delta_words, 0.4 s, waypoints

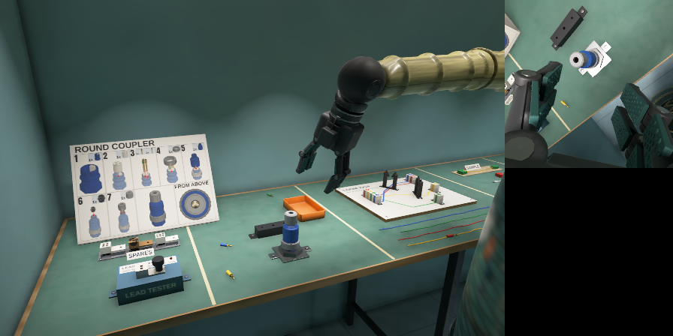R 149 248 714, -25 92 30, 69 38 -62, 70. Camera 496, -1 31 95, 100 2 0

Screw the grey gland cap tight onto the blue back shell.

done
